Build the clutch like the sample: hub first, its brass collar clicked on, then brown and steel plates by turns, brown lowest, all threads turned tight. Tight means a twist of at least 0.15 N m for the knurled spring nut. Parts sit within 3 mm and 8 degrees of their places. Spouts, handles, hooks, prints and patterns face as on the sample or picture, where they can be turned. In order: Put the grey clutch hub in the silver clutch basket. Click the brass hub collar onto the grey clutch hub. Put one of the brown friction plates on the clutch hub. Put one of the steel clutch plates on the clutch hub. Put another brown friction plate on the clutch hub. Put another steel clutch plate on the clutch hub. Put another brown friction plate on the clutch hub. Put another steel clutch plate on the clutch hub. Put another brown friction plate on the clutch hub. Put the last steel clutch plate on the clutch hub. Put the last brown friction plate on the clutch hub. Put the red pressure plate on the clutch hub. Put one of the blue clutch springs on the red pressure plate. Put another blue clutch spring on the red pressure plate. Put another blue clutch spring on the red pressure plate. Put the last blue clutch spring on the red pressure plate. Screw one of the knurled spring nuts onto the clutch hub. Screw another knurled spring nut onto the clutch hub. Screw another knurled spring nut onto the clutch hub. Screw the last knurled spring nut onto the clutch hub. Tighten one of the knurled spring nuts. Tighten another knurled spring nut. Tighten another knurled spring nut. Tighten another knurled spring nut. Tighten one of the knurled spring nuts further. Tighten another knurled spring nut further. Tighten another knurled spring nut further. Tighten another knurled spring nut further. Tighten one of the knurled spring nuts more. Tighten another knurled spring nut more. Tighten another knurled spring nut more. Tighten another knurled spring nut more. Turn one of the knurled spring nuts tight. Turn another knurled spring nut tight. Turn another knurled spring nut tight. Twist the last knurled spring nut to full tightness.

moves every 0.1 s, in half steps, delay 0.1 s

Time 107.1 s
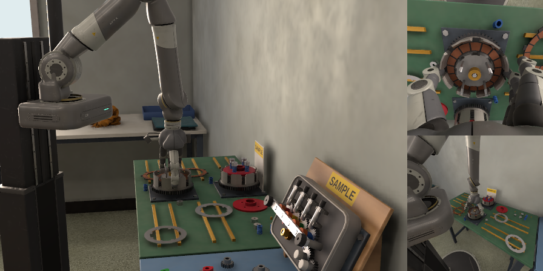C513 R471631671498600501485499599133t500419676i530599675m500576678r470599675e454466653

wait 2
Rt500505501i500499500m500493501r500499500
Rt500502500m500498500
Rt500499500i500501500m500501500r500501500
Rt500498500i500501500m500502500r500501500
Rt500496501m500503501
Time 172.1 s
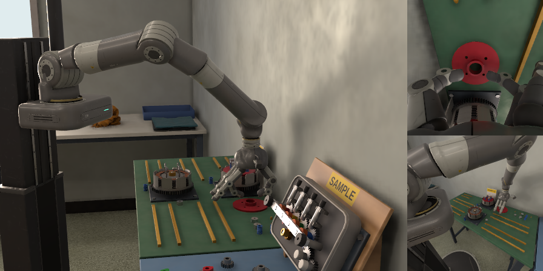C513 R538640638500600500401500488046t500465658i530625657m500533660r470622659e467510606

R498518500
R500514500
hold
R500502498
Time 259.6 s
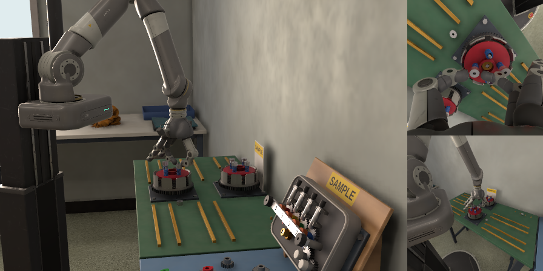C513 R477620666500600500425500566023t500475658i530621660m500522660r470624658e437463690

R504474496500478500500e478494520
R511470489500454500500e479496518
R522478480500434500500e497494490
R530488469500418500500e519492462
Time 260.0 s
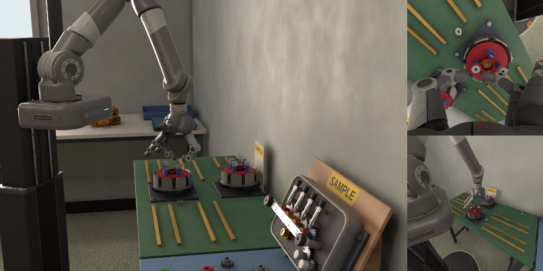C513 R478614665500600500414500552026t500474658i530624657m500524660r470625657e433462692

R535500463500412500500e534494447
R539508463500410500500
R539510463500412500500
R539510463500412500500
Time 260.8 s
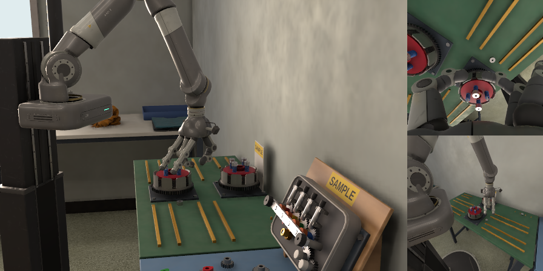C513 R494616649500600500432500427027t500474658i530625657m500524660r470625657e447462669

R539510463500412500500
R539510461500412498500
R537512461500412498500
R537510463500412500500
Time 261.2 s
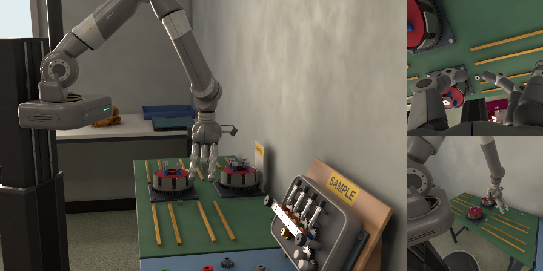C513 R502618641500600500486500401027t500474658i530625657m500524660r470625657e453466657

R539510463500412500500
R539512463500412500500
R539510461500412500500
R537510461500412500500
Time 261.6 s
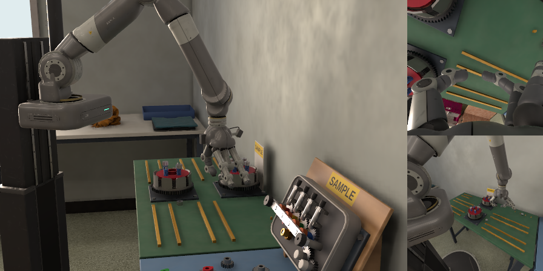C513 R511621632500600500559500419027t500474658i530625657m500524660r470625657e457470644

R537510463500412500500
R539512463500410500500
R539512461500410500500
R539510461500412498500
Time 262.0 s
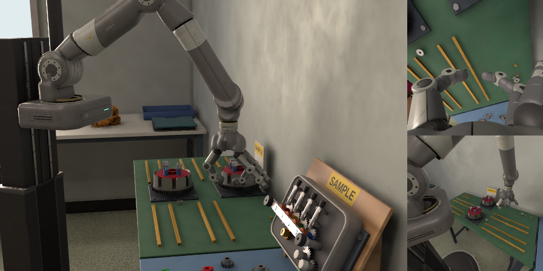C513 R520624624499600500597501477027t500474658i530625657m500524660r470625657e460477631

R539510463500412498500
R537512463500412500500
R539512463500412500500
R539512461500410500500
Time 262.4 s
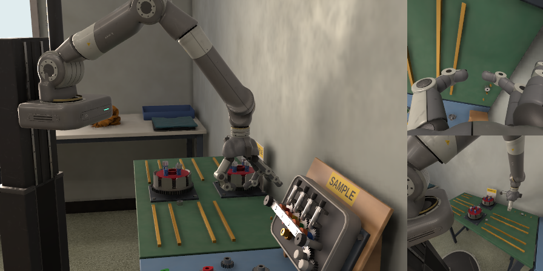C513 R529626615500600500590500544027t500474658i530625657m500524660r470625657e462485619

R539510461500410498500
R539510463500412498500
R537512463500414500500
R537512465500414500500
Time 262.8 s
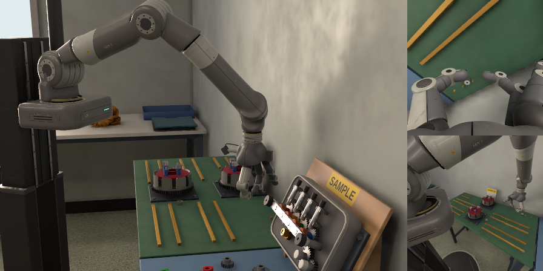C513 R537629606500600500541500591027t500474658i530625657m500524660r470625657e463495609

R537512465500414498500
R535512465500416498500e499562458
R533516467498416498500e499568460
R529524467498416498500e497568468
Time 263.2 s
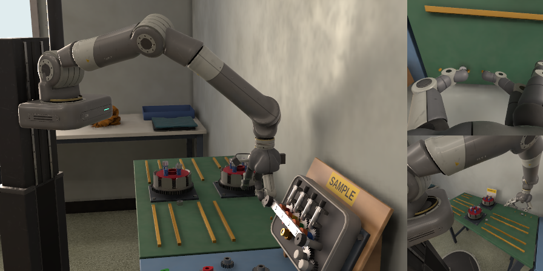C513 R545632599500600501476499597027t500474658i530625657m500524660r470625657e464507601

R524528478500422500500e500566480
R519528484500432500500e503552494
R511524487500450498500e506534500
R505516494500468498500e504520500
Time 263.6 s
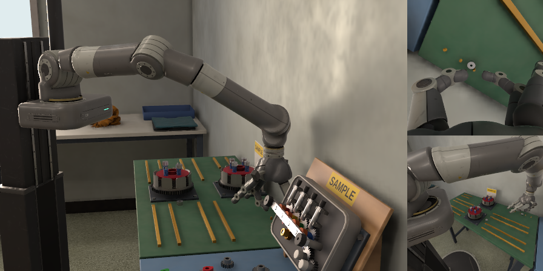C513 R551637593499600500425499567027t500474658i530625657m500524660r470625657e464522597

R504508498498484498500e500510498
Re500500500
R500500500500500500500
hold
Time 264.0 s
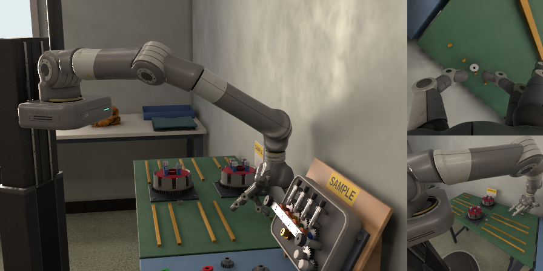C513 R552640592500600500416500554027t500474658i530625657m500524660r470625657e464525597

hold
hold
hold
R500506500
R500514500
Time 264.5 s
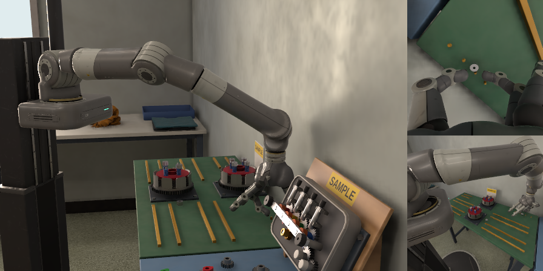C513 R552640592500600500416500554027t500474658i530625657m500524660r470625657e464525597

R500520500
R500520500
R500518500
R500514500
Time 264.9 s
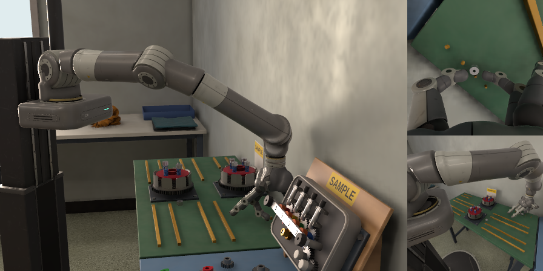C513 R552644592500600500416500554027t500474658i530625657m500524660r470625657e465528597

R500508500
hold
hold
R498500500
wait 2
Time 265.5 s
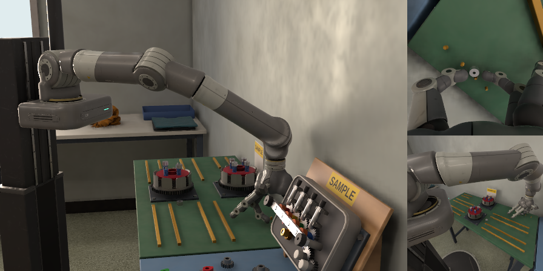C513 R552646592500600500416500554027t500474658i530625657m500524660r470625657e465529598

hold
Rt500506500m500492500
Rm500490500
Rm500495500
Rt500503500m500496500
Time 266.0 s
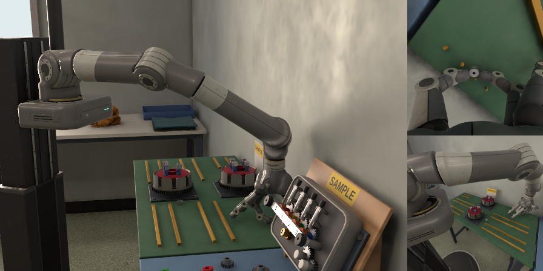C513 R552646592500600500416500554015t500478658i530625657m500517660r470625657e465529598

Rt500503500
Rt500499500m500499500
Rt500500499i500499501m500497498r500498502
Rt500501498i500495505m500495497r500493506
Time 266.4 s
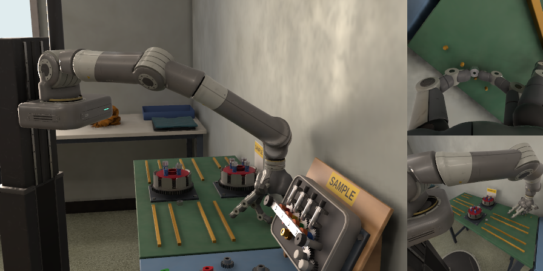C513 R552645592500600500416500554014t500479658i530625657m500516660r470625657e465529598

Ri500493506r500493506
Rt500503499i500491508m500495498r500492506
Ri500493505r500492506
Ri500495503r500492506
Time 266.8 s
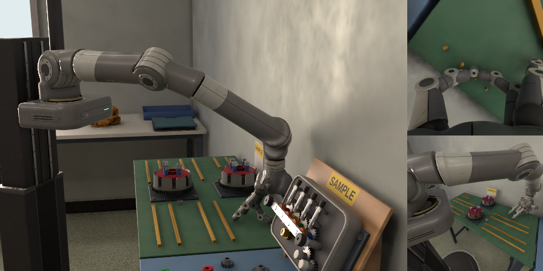C513 R552646592500600500416500554013t500478658i530615665m500515660r470616664e465529598

Ri500496503r500492505
R500496500i500493504r500492505
R500486500
R500476500i500497502r500494504
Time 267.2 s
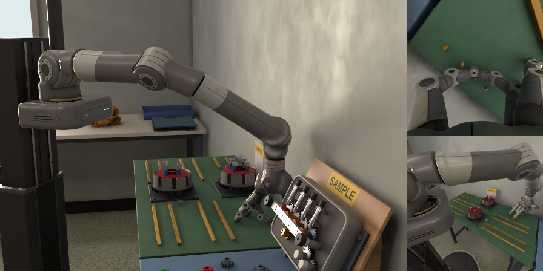C513 R552645592500600500416500554013t500478658i530608670m500515660r470607670e465529597

R498468502i500495502
R495454506
R489436511
R476430524i500498501r500500499
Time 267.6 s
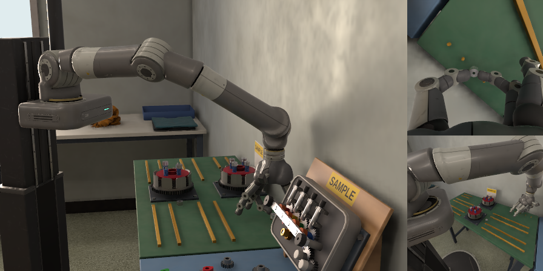C513 R551636593500600500416500554013t500478658i530601673m500515660r470602674e464522596

R458440548500502500500
R443456567r500499500e469422489
R434470576e469432493
R430480578502502502500
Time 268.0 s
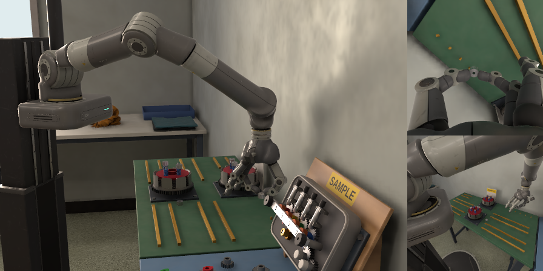C513 R541624604501600499417501555013t500478658i530600673m500515660r470601673e458505594

R430484580
R430484578
R430484578500502502500
R430484578
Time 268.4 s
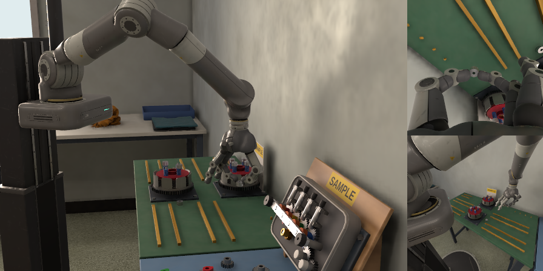C513 R525621622501600500417501556013t500478658i530600674m500515660r470600674e453491596

R430484578e486458519
R432484580
R432484580502502502500
R430484578
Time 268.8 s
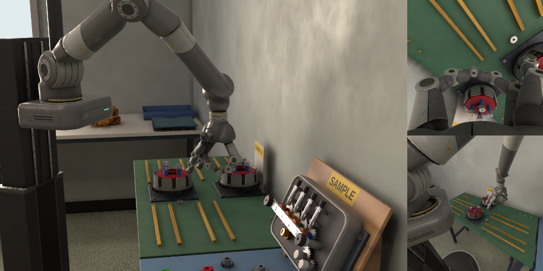C513 R510617639501600500418501557013t500478658i530600674m500515660r470600674e450480601

R430484578
R430484578
R432484578500502502500
R432484578e495474539
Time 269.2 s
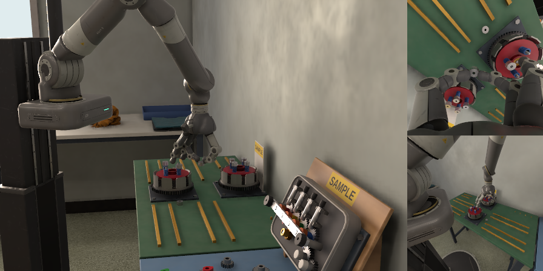C513 R494614657501600500418501558013t500478658i530600674m500515660r470600674e447471610

R432484578e495476539
R438488569e497478538
R447496559e503486536
R461504543502502502500e506496528
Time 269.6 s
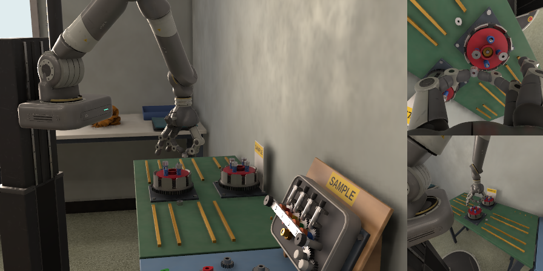C513 R480611673500600499419501559013t500478658i530600674m500515660r470600674e446465620

R478512526e509504517
R489510511e509506507
Re504504502
R500502500
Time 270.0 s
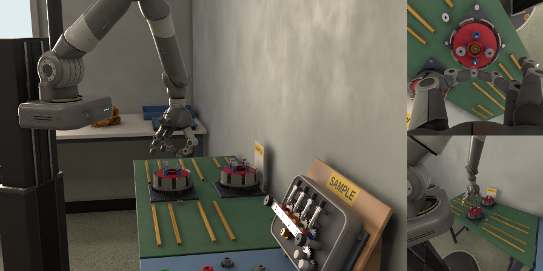C513 R476612678500600500419500559013t500478658i530600674m500515660r470600674e448465625

hold
R500500500
hold
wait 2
R500504498
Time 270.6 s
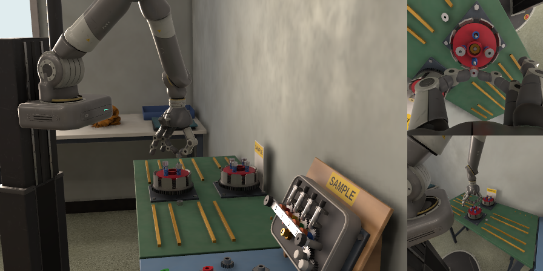C513 R476613678500600500419499559013t500478658i530600674m500515660r470600674e448465624

R498510498
R498514498
R498516498
R498514496
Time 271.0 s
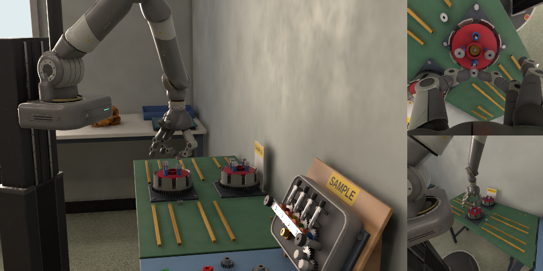C513 R475615678500600500419499559013t500478658i530600674m500515660r470600674e450466625

R498512496
hold
R498502500
hold
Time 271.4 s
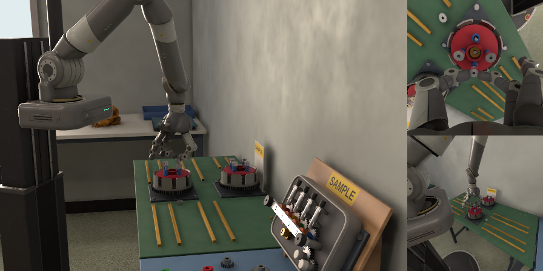C513 R475617677500600500419499559013t500478658i530600674m500515660r470600674e451467625

Rt500504498m500496499
hold
hold
R500500500
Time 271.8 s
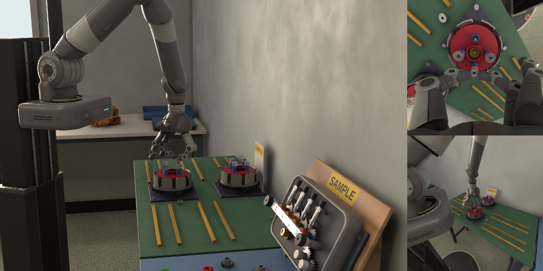C513 R475617677500600500419499559013t500479658i530600674m500515661r470600674e451467626

R500502500t500504498m500494498
R500506500
R500508500
R500508500
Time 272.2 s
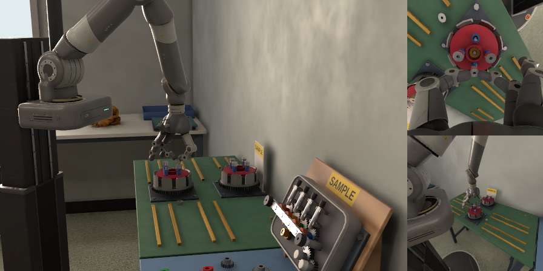C513 R475618678500600500419499559013t500479658i530600674m500515661r470600674e451468626

R500508500
hold
hold
hold
R500504500500524498500e502502504
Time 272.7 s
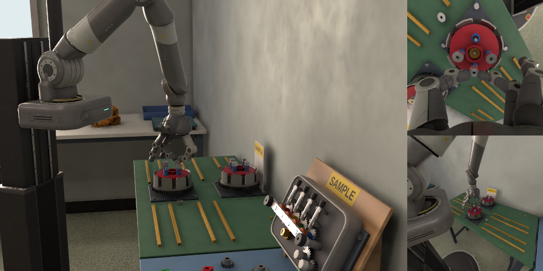C513 R475619678500600500419500559013t500479658i530600674m500515661r470600674e452468626

R500504500500550500500
R502504500500570500500
R502504500500584500500
R502504498500590500500
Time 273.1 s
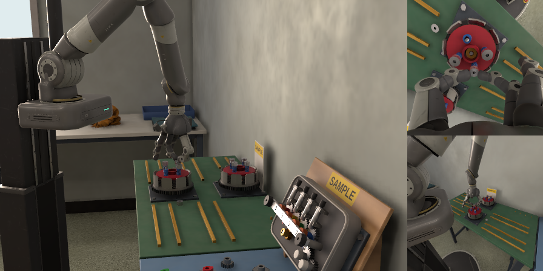C513 R475619678500600500443500582013t500479658i530600674m500515661r470600674e452468628

R502504498500592500500
R502504498500592500500
R502504498500592500500
R502502496500592500500e497494516
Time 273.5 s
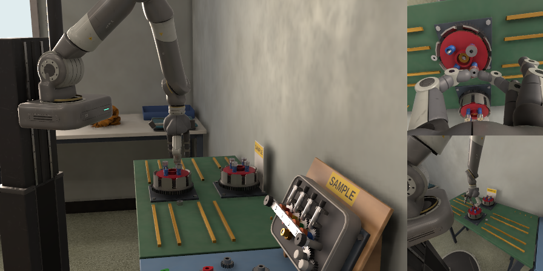C513 R475619678500600500509500600013t500479658i530600674m500515661r470600674e451465633

R502502496500592500500
R500504496502592500500
R500502496502592500500
R500502496500592500500
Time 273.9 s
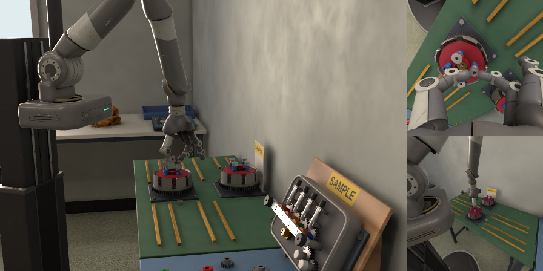C513 R476619677500600500571500571013t500479658i530600674m500515661r470600674e450463638

R500504496500592502500
R498502496500592502500
R498502496500592500500
R498502496500592500500
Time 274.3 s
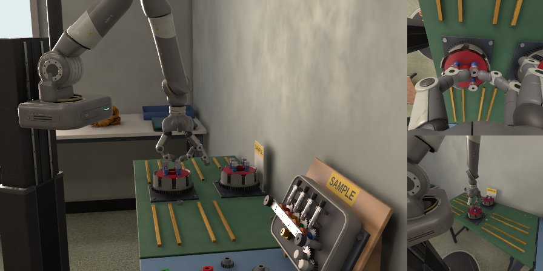C513 R476619677500600500600500508013t500479658i530600674m500515661r470600674e448461644

R498502496500588500500m500494497
R498502496500576500500
R496502498500560500500
R498502498500532500500
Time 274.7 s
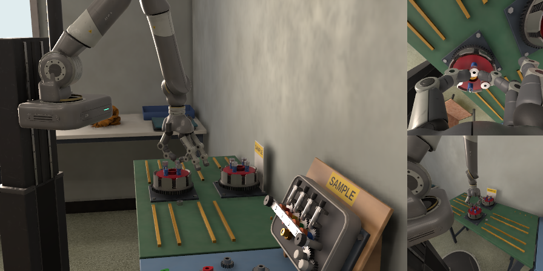C513 R475619677500600500584500446013t500479658i530600674m500515661r470600674e446459651

R498502498
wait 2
Rt500502499m500497498
Rt500499500m500499500
Rt500498500m500502500
Rt500497500m500503500
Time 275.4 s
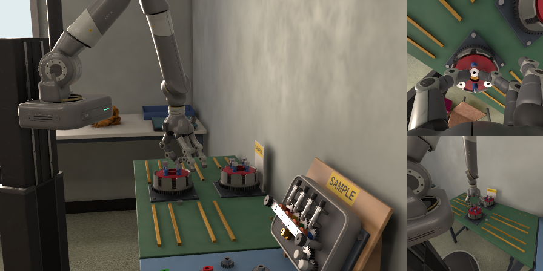C513 R475619676500600500576500434013t500479658i530600674m500515661r470600674e446459653

Rt500496500m500505500
R500500500500502500500i500507496m500506500r500507496
Rt500499500i500514491r500515491e501502494
Ri500516490r500518488
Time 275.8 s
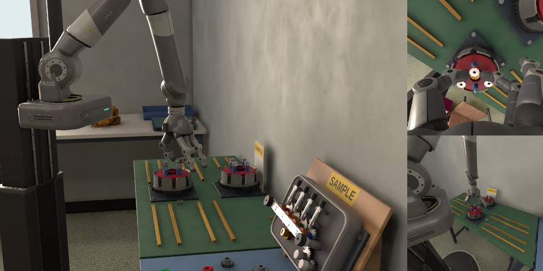C513 R475620676500600500575500434022t500475658i530604672m500521661r470604672e446459653

Ri500513491r500514490
Ri500510493r500510492
Ri500508494r500506495
Rr500504497
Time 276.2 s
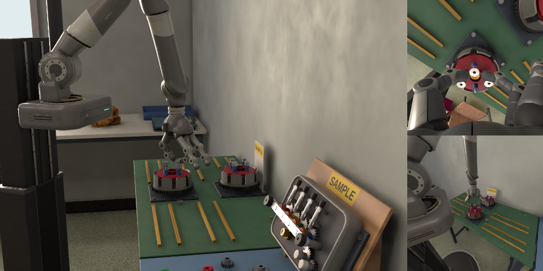C513 R475620676500600500575500434024t500475658i530621660m500522661r470621660e446459652

Ri500502498
Rr500501499
Ri500501499
R500494500i500504496
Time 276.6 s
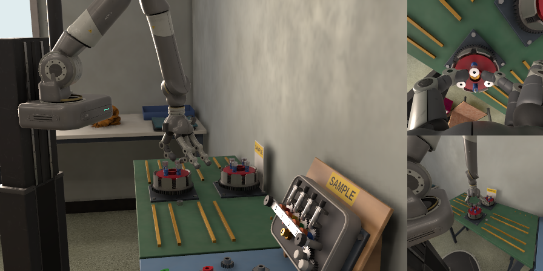C513 R475620676500600500575500434024t500475658i530622660m500522661r470624658e446459652

R500486500i500504496r500503497
R499474490500496500500t500498500m500502499
R502464472500488500500
R505472445500482500500i500503497
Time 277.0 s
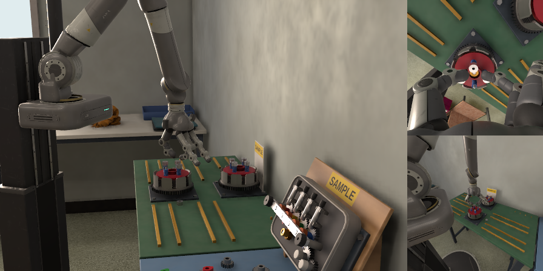C513 R475615675500600500577500436025t500475658i530622660m500523660r470622659e444457650

R509496419500478500500
R512516405500476502500
R510526405500474502500
R509534417500476500500i500503497
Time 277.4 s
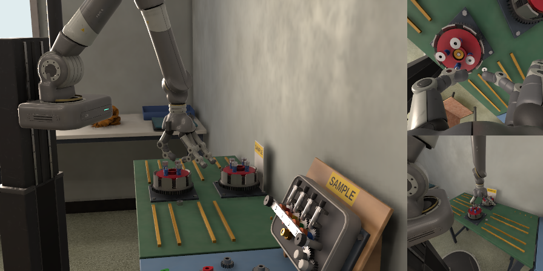C513 R477615657500600501587500450027t500474658i530621660m500524660r470622659e441456637

R507544435498478498500
R506552455498480498500
R504560474498482500500i500503497
R503562484500482500500
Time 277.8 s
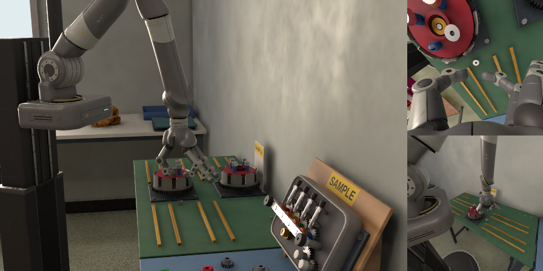C513 R479626644500600500594500466027t500474658i530620661m500524660r470622659e447462629

R501562490500484498500i500503497
R499552492498488498500i500503497
R500534496498492500500i500503497
R500518498500494500500i500503497
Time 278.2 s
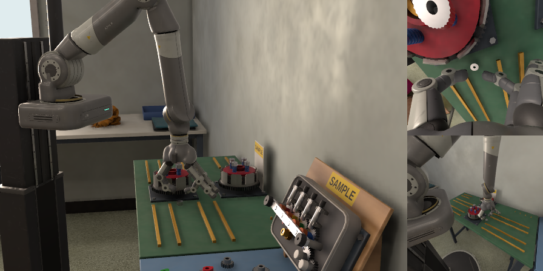C513 R479638642500600500597500477027t500474658i530618663m500524660r470622659e457472631

Ri500503497
hold
Ri500505496
Ri500506495
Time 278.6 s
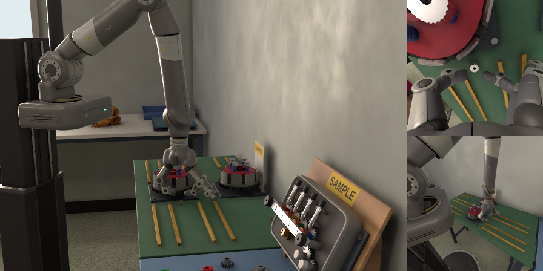C513 R479640641500600500598500478027t500473658i530615665m500524660r470622659e459474632

hold
Ri500505496
Ri500505496
Ri500505496
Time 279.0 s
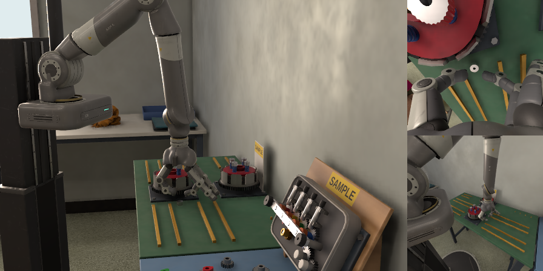C513 R479640641500600500598500478027t500473658i530620661m500524660r470622659e459474632

Ri500503497
hold
R500504500
R500510500
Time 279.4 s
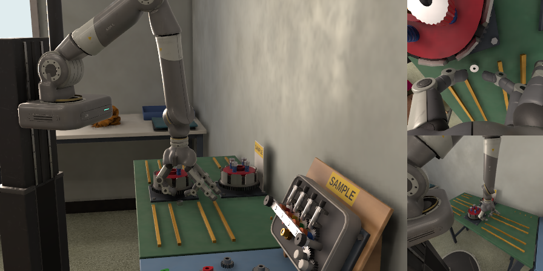C513 R479640641500600500598500478027t500473658i530624657m500524660r470622659e459474632

R500516500
R500520498
R500520498
R500516500
